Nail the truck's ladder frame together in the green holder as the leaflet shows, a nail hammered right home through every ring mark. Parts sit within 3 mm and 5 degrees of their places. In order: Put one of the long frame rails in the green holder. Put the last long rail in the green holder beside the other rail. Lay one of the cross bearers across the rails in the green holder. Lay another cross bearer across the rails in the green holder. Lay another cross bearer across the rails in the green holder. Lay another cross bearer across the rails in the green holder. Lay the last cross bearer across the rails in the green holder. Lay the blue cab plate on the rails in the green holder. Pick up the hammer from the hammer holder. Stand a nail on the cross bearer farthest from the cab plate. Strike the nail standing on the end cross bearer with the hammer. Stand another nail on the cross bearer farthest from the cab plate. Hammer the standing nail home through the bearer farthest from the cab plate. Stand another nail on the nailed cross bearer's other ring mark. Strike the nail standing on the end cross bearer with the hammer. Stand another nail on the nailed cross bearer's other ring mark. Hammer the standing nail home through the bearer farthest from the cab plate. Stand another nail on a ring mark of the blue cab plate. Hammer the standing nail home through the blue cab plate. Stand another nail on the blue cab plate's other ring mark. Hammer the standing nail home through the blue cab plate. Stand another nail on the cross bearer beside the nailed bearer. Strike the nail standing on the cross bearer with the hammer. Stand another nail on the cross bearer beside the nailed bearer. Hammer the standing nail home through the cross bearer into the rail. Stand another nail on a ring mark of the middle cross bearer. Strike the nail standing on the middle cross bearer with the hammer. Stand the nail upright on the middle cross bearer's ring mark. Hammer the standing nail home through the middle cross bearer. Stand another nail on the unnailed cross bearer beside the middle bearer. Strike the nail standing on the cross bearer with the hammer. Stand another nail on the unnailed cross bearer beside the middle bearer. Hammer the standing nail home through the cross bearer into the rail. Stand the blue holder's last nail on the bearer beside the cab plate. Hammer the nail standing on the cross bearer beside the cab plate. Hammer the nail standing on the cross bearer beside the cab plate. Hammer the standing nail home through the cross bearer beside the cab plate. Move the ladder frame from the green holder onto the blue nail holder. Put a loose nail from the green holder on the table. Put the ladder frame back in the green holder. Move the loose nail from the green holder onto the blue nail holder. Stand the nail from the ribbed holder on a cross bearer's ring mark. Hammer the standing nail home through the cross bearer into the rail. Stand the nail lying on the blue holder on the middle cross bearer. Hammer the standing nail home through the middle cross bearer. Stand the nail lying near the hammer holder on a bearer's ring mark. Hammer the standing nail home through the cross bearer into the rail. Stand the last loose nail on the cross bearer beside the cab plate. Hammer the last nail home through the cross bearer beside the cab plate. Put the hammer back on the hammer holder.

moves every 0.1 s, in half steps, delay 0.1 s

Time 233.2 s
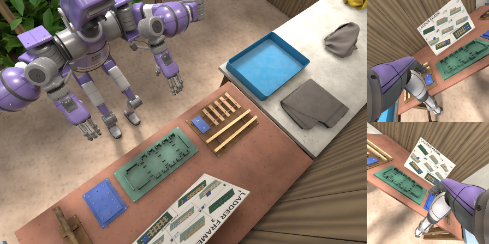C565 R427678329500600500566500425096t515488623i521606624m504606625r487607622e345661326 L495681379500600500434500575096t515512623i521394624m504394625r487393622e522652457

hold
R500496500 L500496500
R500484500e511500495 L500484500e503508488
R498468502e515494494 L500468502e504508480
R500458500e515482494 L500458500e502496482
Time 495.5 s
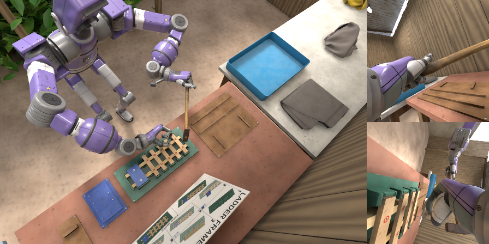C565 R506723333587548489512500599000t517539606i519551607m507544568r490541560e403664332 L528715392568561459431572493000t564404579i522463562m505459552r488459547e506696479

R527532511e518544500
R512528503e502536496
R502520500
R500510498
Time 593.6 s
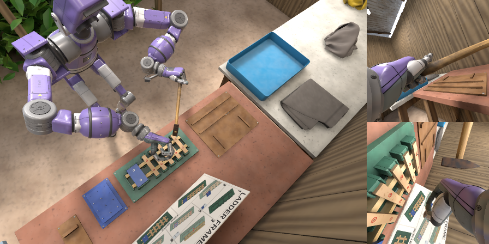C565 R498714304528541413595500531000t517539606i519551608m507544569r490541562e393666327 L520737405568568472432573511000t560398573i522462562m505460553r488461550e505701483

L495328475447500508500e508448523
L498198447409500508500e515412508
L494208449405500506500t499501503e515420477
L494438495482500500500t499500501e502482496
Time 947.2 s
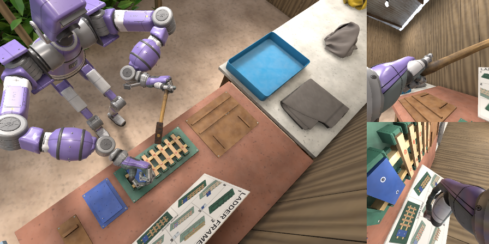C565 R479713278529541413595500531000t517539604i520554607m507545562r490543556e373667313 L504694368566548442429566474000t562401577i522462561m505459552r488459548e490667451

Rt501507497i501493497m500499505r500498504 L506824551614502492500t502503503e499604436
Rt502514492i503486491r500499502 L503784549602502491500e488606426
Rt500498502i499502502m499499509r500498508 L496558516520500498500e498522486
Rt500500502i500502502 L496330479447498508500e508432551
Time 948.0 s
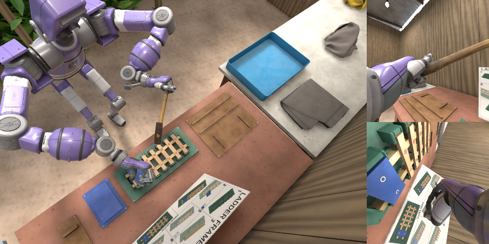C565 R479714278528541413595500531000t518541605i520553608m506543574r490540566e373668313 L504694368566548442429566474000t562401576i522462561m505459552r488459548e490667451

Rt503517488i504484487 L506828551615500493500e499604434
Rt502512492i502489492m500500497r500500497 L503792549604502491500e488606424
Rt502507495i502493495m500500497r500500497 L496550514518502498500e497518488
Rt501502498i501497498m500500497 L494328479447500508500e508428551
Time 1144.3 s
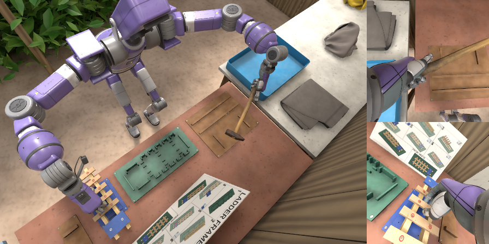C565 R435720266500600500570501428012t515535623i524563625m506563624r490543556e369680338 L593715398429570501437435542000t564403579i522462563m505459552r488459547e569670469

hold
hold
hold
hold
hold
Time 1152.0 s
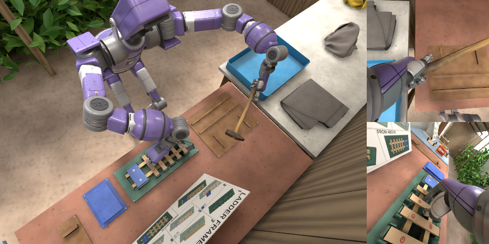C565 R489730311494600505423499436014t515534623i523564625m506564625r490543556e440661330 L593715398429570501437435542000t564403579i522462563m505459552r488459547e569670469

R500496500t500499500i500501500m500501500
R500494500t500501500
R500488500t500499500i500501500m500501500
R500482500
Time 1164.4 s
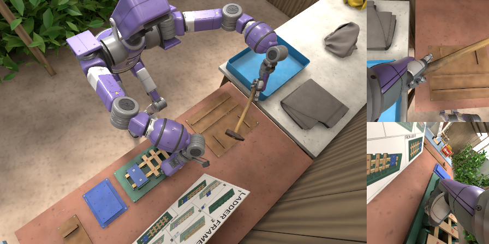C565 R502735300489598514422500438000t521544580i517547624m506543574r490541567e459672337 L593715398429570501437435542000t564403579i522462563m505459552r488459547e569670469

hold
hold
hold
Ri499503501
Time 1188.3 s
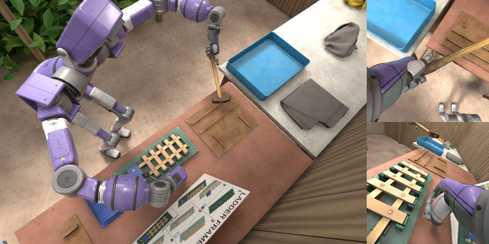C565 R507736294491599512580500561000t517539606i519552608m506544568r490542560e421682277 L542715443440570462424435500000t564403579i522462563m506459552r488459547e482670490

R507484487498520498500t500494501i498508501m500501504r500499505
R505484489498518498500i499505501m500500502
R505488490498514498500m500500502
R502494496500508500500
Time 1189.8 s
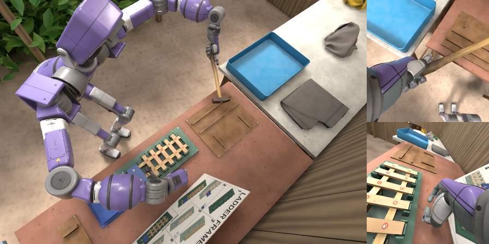C565 R508738293493598516592500538006t517532606i518563608m507543574r490540566e417682276 L541715443440570462424435500000t564403579i522462563m506459552r488459547e482670490

R499520506502504500500
R500518504
R498516502500502500500
R500510500
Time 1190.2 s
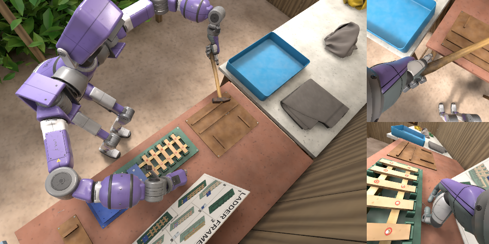C565 R508742295493598518594500535006t517532606i518562608m507543574r490540566e417683276 L541715443440570462424435500000t564403579i522462563m506459552r488459547e482670490

hold
hold
hold
R498500500
hold
R500502500
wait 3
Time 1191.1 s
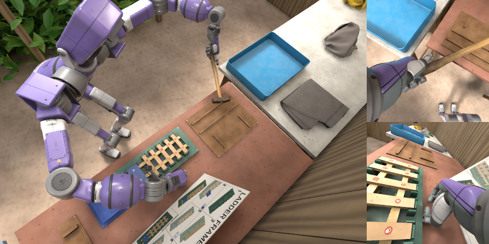C565 R508743295493598518594500534006t517532606i518562608m507543574r490540566e417684276 L541715443440570462424435500000t564403579i522462563m506459552r488459547e482670490

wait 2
Rt500505500i500495500
hold
Rt500504500i501495500
Ri501495500
Rt500501500i501495500
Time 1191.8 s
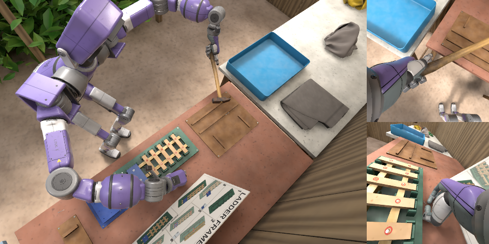C565 R508743295493598518594500534000t518536606i519557608m507543574r490540566e417684276 L541715443440570462424435500000t564403579i522462563m506459552r488459547e482670490

Rt500501500i500495500
Rt500502500i500496500
Rt500503500
Rt500504500
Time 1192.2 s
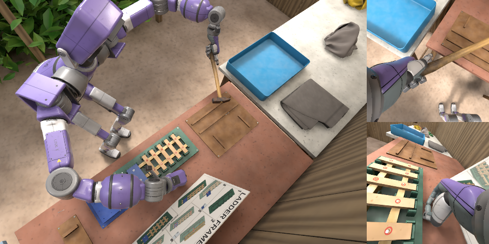C565 R508743295493598518594500534000t518538606i519552608m507543574r490540566e417684276 L541715443440570462424435500000t564403579i522462563m505459552r488459547e482670490

R498502500t500504500
Rt500504500
R500502500t500501499i500498499
Rt501503498i501495497m500500497r500500497
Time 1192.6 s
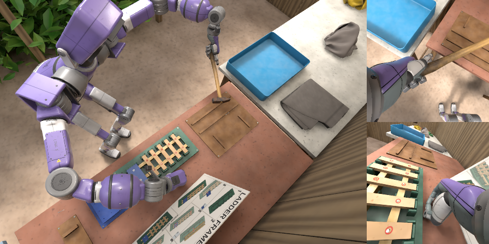C565 R508743295493598518594500534000t517540606i519552608m507543574r490540566e417684276 L541715443440570462424435500000t564403579i522462563m506459552r488459547e482670490

hold
Rm500500497r500500497
Rm500500497r500500497
Ri501496498m500500497
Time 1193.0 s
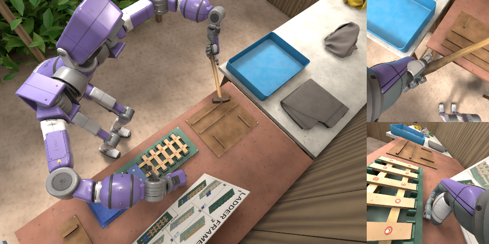C565 R508743295493598518594500534000t518540606i519551608m507543570r490540562e417684276 L541715443440570462424435500000t564403579i522462563m506459552r488459547e482670490

Rm500500497r500500497
Rm500500497r500501497
Rm500500497
R500500500
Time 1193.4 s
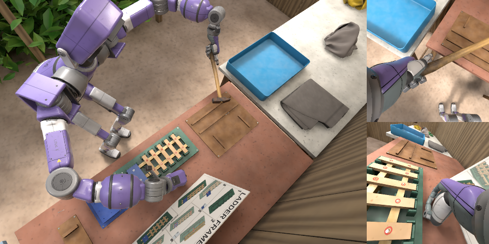C565 R508743295493598518594500534000t518540606i520551608m507544566r490541558e417684276 L541715443440570462424435500000t564403579i522462563m506459552r488459547e482670490

Rm500501498r500501499
Rt500503499
Rt500502499i500497499m500501500
Rm500500502r500500502
R500498498
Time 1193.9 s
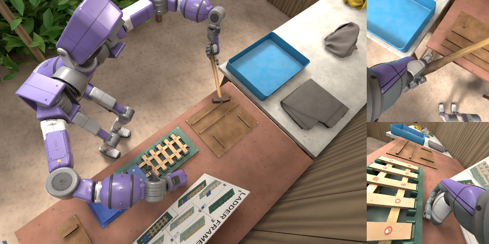C565 R508743295493598518594500534000t518540606i519551608m507545565r490542558e417684276 L541715443440570462424435500000t564403579i522462563m505459552r488459547e482670490

R500492496m500499502r500499502
R502486496
R502480496m500500501
R504480496
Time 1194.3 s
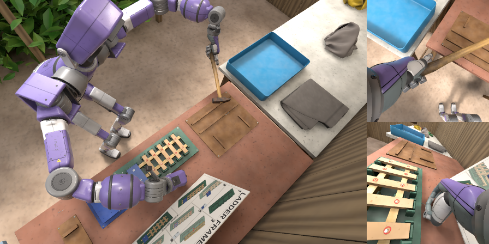C565 R509741294493598518594500534000t518540606i519551608m507544567r490541560e417683276 L541715443440570462424435500000t564403579i522462563m506459552r488459547e482670490

R503480494
R503482494m500500501
hold
hold
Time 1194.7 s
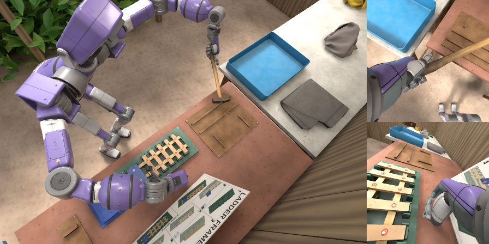C565 R509737293493598518594500534000t518540606i519551608m507544568r490541560e417682276 L541715443440570462424435500000t564403579i522462563m506459552r488459547e482670490

hold
R495488491498496500500
R490474481496492498500t500503499i501497498m500500499
R489466475496490498500r500501499
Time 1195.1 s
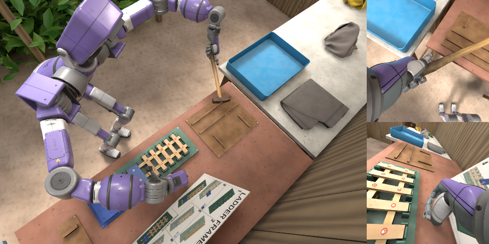C565 R509736292493598517593500536000t518540606i519551608m507544568r490541560e416681275 L542715443440570462424435500000t564403579i522462563m506459552r488459547e482670490

R487466474496490498500t500504498m500500498
R488468477496490498500i500496497
R490474481496492500500r500500499
R495486489
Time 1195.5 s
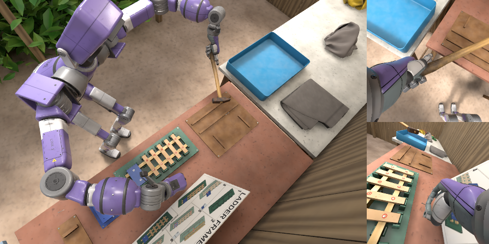C565 R506729286494599514590499543000t517540606i519551608m507544566r490542559e415680275 L541715443440570462424435500000t564403579i522462563m505459552r488459547e482670490

R498494496498498500500
hold
hold
hold
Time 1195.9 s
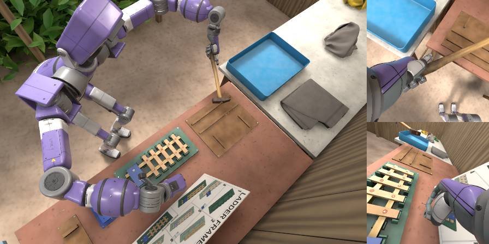C565 R506727285494599512590500544000t517540606i519550607m507544566r490542558e415679275 L541715443440570462424435500000t564403579i522462563m505459552r488459547e482670490

hold
hold
hold
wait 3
R483502486502504500500
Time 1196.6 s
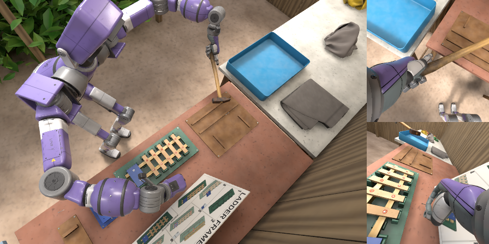C565 R506727285494599512590500544000t517540606i519550607m507544566r490542558e415679275 L541715443440570462424435500000t564403579i522462563m505459552r488459547e482670490

R465504472504506500500
R452506463504508500500e457498487
R450506462504510502500
R448504460504510502500
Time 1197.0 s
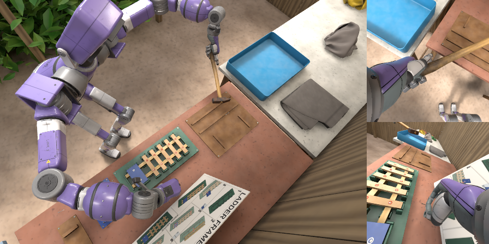C565 R498728279494599515592499540000t517540606i519550607m507544566r490542558e406679273 L541715443440570462424435500000t564403579i522462563m505459552r488459547e482670490

R446506458506510503500
R448506460506510501500
R450506460504510502500
R450506460504510502500
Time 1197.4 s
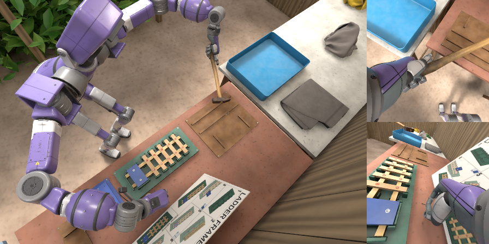C565 R487730271495598519595499532000t517540606i519550607m507544566r490542558e396681271 L541715443440570462424435500000t564403579i522462563m505459552r488459547e482670490

R448506458504510502500
R446506458504510502500
R450504460504510502500
R457504467504508500500
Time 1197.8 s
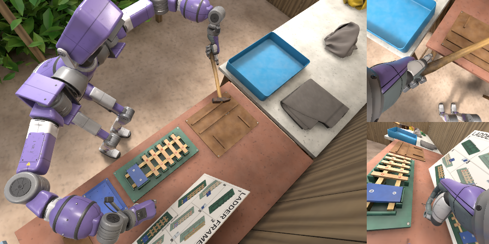C565 R476731262494597522597500525000t517540606i519550607m507544566r490542558e388682271 L541715443440570462424435500000t564403579i522462563m506459552r488459547e482670490

R467504474504506500500
R481502486
R494500495
hold
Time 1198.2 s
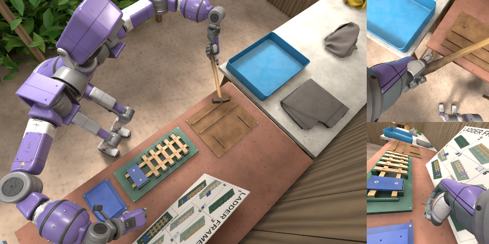C565 R471731257495597524598500521000t517540606i519550607m507544566r490542558e385682271 L541715443440570462424435500000t564403579i522462563m505459552r488459547e482670490

hold
B499501499
B495505495
B487512487
B479521477
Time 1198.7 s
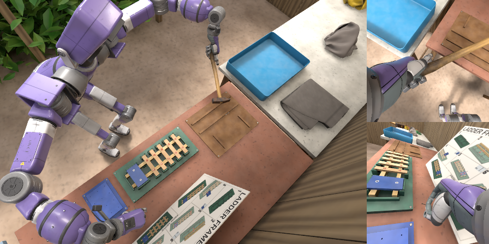C565 R468732258495597524598500520000t517540606i519550607m507544566r490542558e381682274 L541715443439570463424435501000t564403579i522462563m506459552r488459547e482670491

B473527471
B470529469
B472528471
B477523476
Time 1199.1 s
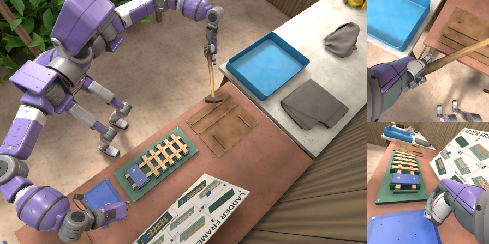C565 R448731267497597524599500512000t517540606i519550607m507544566r490542558e363682290 L537715445436570468425435508000t564403579i522462563m506459552r488459547e483670497

B485515483
B494506493
hold
hold
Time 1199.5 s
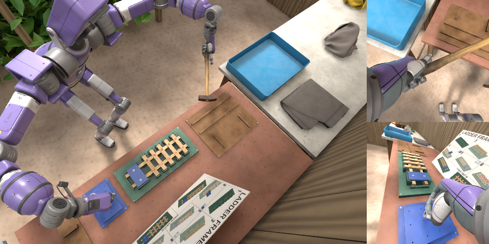C565 R439731271498597524600500508000t517540606i519550607m507544566r490542558e356682297 L535715446435570471425435511000t564403579i522462563m505459552r488459547e483670500

hold
hold
hold
hold
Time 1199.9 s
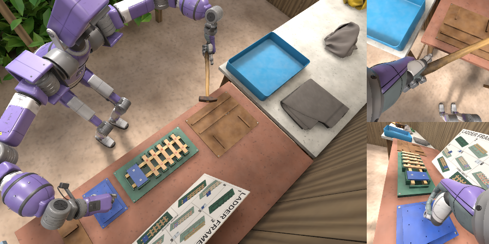C565 R440731271498597525600500508000t517540606i519550607m507544566r490542558e357682296 L535715445435570471425435511000t564403579i522462563m506459552r488459547e483670500

R494508501498492500500
R487516505494484499500
R483522506492478499500
R481524506492476499500
